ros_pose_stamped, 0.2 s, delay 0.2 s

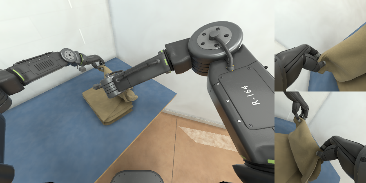R 536 86 181, 30 2 -95, 94 -15 30, 0, tips 17 42 102, 13 56 105, 3 51 105, -10 45 101, -23 49 92. L 682 222 181, 25 -22 -94, -70 63 -34, 1, tips 19 -36 102, 18 -52 106, 5 -47 105, -11 -44 103, -23 -70 92. Base. Head 0 49. Camera 133 2 583, 66 0 -75, 0 -100 0
right_pose: {position: {x: 0.5358, y: 0.0862, z: 0.1811}, orientation: {x: 0.748, y: 0.645, z: 0.124, w: 0.092}}
right_gripper: {position: 0.0000}
right_thumb: {thumb_x: 0.0166, thumb_y: 0.0420, thumb_z: 0.1019}
right_index: {index_x: 0.0135, index_y: 0.0556, index_z: 0.1052}
right_middle: {middle_x: 0.0026, middle_y: 0.0507, middle_z: 0.1047}
right_ring: {ring_x: -0.0102, ring_y: 0.0447, ring_z: 0.1012}
right_little: {little_x: -0.0229, little_y: 0.0490, little_z: 0.0921}
left_pose: {position: {x: 0.6816, y: 0.2225, z: 0.1807}, orientation: {x: -0.402, y: 0.899, z: -0.155, w: 0.071}}
left_gripper: {position: 0.0009}
left_thumb: {thumb_x: 0.0186, thumb_y: -0.0363, thumb_z: 0.1018}
left_index: {index_x: 0.0182, index_y: -0.0522, index_z: 0.1057}
left_middle: {middle_x: 0.0050, middle_y: -0.0475, middle_z: 0.1048}
left_ring: {ring_x: -0.0108, ring_y: -0.0439, ring_z: 0.1027}
left_little: {little_x: -0.0230, little_y: -0.0702, little_z: 0.0923}
base: {forward: 0.0000, left: 0.0000, turn_left: 0.000}
head: {pan: -0.002, tilt: 0.849}

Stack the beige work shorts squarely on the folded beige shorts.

right_pose: {position: {x: 0.5106, y: 0.1146, z: 0.1465}, orientation: {x: 0.749, y: 0.647, z: 0.126, w: 0.066}}
right_gripper: {position: 0.0001}
right_thumb: {thumb_x: 0.0202, thumb_y: 0.0745, thumb_z: 0.0754}
right_index: {index_x: 0.0164, index_y: 0.0306, index_z: 0.0944}
right_middle: {middle_x: 0.0038, middle_y: 0.0393, middle_z: 0.0996}
right_ring: {ring_x: -0.0096, ring_y: 0.0433, ring_z: 0.1001}
right_little: {little_x: -0.0228, little_y: 0.0490, little_z: 0.0922}
left_pose: {position: {x: 0.6566, y: 0.2497, z: 0.1458}, orientation: {x: -0.403, y: 0.903, z: -0.139, w: 0.062}}
left_gripper: {position: 0.0000}
left_thumb: {thumb_x: 0.0195, thumb_y: -0.0691, thumb_z: 0.0781}
left_index: {index_x: 0.0159, index_y: -0.0255, index_z: 0.0926}
left_middle: {middle_x: 0.0039, middle_y: -0.0367, middle_z: 0.0991}
left_ring: {ring_x: -0.0105, ring_y: -0.0438, ring_z: 0.1026}
left_little: {little_x: -0.0227, little_y: -0.0701, little_z: 0.0923}
